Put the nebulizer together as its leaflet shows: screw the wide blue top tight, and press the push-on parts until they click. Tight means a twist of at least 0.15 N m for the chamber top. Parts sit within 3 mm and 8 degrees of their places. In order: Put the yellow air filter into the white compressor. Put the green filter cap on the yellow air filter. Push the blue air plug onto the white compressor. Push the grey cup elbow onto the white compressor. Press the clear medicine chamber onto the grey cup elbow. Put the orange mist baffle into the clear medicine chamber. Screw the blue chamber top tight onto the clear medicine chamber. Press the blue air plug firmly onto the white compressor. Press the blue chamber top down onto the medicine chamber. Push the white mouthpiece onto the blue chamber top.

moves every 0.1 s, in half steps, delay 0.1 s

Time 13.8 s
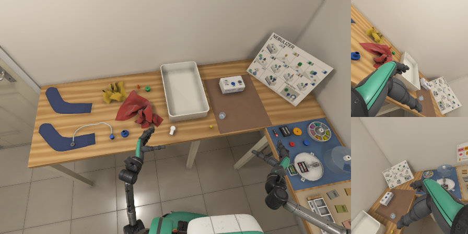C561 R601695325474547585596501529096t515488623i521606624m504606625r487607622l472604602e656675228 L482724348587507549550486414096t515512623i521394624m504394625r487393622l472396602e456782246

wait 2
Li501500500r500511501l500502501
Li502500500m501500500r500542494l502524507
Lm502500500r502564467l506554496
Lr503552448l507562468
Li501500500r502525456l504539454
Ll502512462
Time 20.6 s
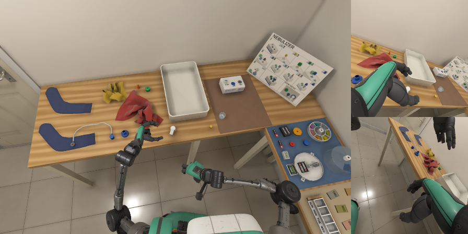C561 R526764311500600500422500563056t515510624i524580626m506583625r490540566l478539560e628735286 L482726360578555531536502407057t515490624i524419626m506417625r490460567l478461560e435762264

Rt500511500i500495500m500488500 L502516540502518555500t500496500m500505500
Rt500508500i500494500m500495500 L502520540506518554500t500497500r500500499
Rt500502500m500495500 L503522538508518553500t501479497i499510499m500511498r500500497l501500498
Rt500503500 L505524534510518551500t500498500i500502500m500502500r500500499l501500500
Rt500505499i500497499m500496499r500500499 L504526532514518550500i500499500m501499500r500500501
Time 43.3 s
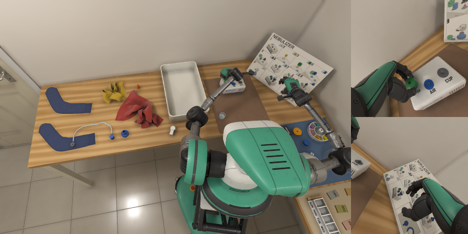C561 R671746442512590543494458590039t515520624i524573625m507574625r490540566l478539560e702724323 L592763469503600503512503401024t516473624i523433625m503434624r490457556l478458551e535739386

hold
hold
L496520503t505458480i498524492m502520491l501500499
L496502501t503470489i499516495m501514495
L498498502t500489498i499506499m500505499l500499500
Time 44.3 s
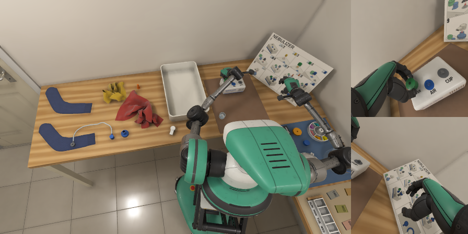C561 R671746443512590542494458591039t515520624i524573625m507574625r490540566l478539560e702724323 L592763469502600501512501401030t516476624i523431625m503432625r490457556l478458551e535738386

R486500489493520503500 L498478500t499508500i500491500m501492500
R475498476485538507500e488500535 L499460496500506500500t499504500i501495500m502495500r500502506l501503503
R468498470481552508500e483502550 L502452481500528500500t499500500i501499500m502499500r500501504l501502506
R465498466482556510500 L501456465500550500500i501503500l501501505
R463502464482558512500 L501468451498560500500m501501500r500500502
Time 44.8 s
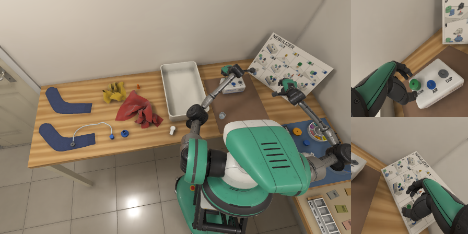C561 R666746438518594529522468592039t515520624i524573625m507574625r490540566l478539560e699725332 L593755467502600501500501400041t515482624i523425625m505426625r490459561l478461556e531738387

R467504466483558516500 L501476441498560500500i500501500r500500502l501500502
R469508465483558518500 L504484434498562502500r500500502e452520493
R469510465485558517500 L504488434498562502500r500500502l500500502e448512494
R468512463487558519500 L504490434498562500500r500500502e454508495
R469516465488556521500e471498540 L503494432498562500500
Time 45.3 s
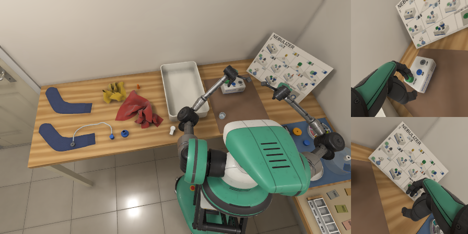C561 R657748428512599508569486571039t515520624i524573625m507574625r490540566l478539560e690727347 L593749451501600501448501415039t515481624i524426625m506426625r490459564l479461559e519742386

R472516469492552520500e485464527 L505496432498562500500
R479516474493546518500e493442518 L505498432498562500500m500500501r500501501e472508493
R491508483496530511500e500456508 L505500430498562500500e475506495
R497502493 L503502430498562500500
L503504432498562500500
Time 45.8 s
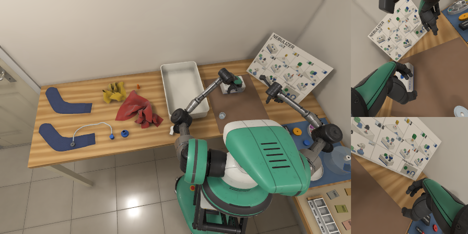C561 R651752421500600500591500541039t515520624i524573625m507574625r490540566l478539560e688719351 L594749434501600500411501455040t515481624i524426625m506426625r490460566l478461560e512745384

L504504434498562500500
L505506432498562500500
R500500500 L505510432498562500500
L504512434498562500500
L504514436498560500500
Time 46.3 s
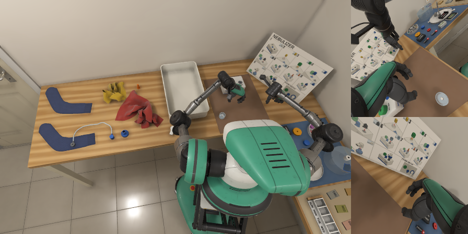C561 R651752421500600500591500542039t515520624i524573625m507574625r490540566l478539560e688719351 L595750416501600500400500509039t515481624i524426625m506426626r490460566l478461560e513748383

L504516446498552502500
L502518459498542502500
L502512477498524500500
L500504492
hold
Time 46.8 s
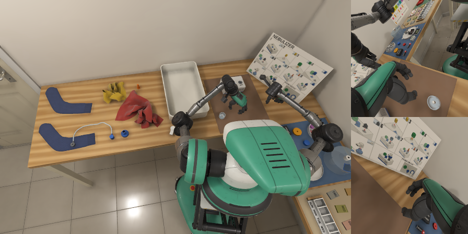C561 R651752421500600500591500542039t515520624i524573625m507574625r490540566l478539560e688719351 L595754406500600500410500543039t515481624i524426625m506426626r490460566l478461560e515749382

hold
B500501500
B499503500
B498506500
B497510500
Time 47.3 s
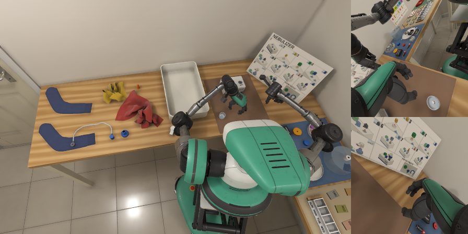C561 R650752421500600500591500542039t515520624i524573625m507574625r490540566l478539560e687719351 L594754406500600499410500543039t515481624i524426625m506426626r490460566l478461560e514749382

B495514499
B494517499
B493520499
B493523500
B491526500
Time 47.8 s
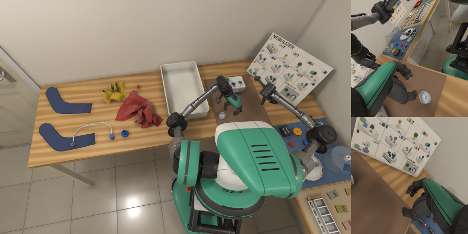C561 R641752419500600500591500541039t515520624i524573625m507574625r490540566l478539560e678719349 L585754404500600500410500543039t515481624i524426625m506426626r490460566l478461560e504749380

B490530499
B489533499
B489536499
B487538499
B486541499
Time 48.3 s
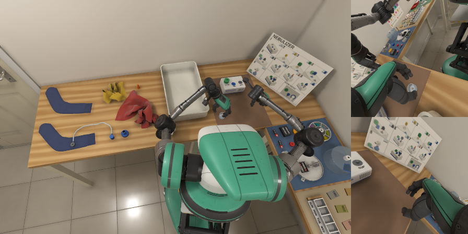C561 R623752415500600500591500541039t515520624i524573625m507574625r490540566l478539560e660719345 L567754400500600500410500543039t515481624i524426625m506426626r490460566l478461560e486749377

B485544499
B485546499
B484549498
B484551498
B483553499
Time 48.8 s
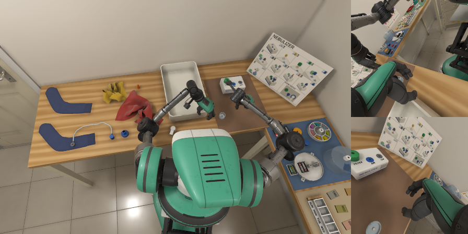C561 R599752410500600500591500541039t515520624i524573625m507574625r490540566l478539560e634719339 L542754395500600500410500544039t515481624i524426625m506426626r490460566l478461560e461749372

B482554499
B481556499
B481558498
B481559498
B480560498
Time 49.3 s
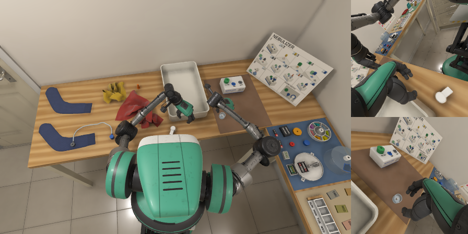C561 R569752403500600500592500540039t515520624i524573625m507574625r490540566l478539560e604719333 L512754389500600500410500544039t515481624i524426625m506426626r490460566l478461560e431749367

B480561499
B479562499
B479563498
B479563498
B480563498
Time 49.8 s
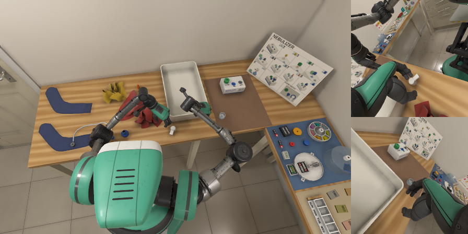C561 R535752396500600500592500540039t515520624i524573625m507574625r490540566l478539560e571719326 L479754382500600500411500545039t515481624i524426625m506426626r490460566l478461560e398749361

B480563498
B479563498
B479562499
B479562499
B480561498
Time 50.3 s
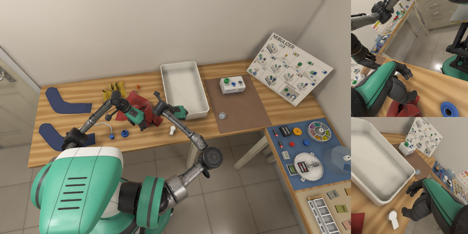C561 R502752390500600500592500539039t515520624i524573625m507574625r490540566l478539560e537719319 L446754376500600500411500545039t515481624i524426625m506426626r490460566l478461560e365749355

B480561498
B481559498
B481558499
B482556499
B482555499
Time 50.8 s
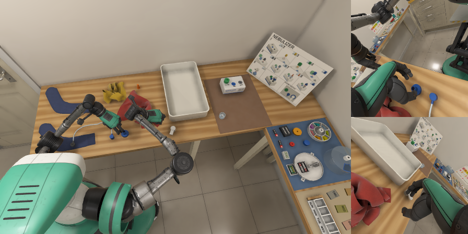C561 R471752384500600500592500539039t515520624i524573625m507574625r490540566l478539560e505719313 L414754371500600500411500546039t515481624i524426625m506426626r490460566l478461560e333749350

B483553498
B483551498
B484549498
B484546499
B485544499
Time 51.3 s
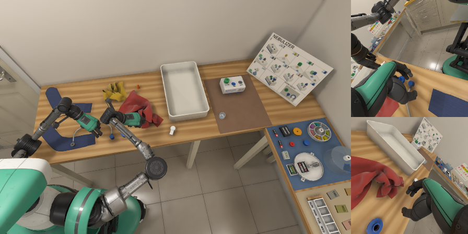C561 R444752379500600500592500538039t515520624i524573625m507574625r490540566l478539560e478719308 L387754366500600500411500546039t515481624i524426625m506426626r490460566l478461560e306749346

B486541499
B488539499
B488536499
B489533499
B490530499
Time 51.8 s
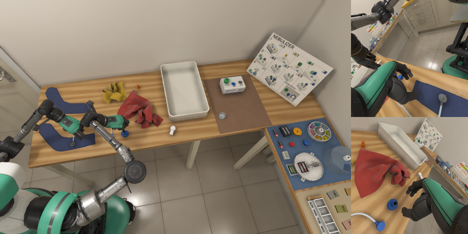C561 R424752375500600500593500538039t515520624i524573625m507574625r490540566l478539560e458719304 L367754363500600499412500547039t515481624i524426625m506426626r490460566l478461560e286749343

B491527500
B492524499
B493520499
B495517499
B496514500
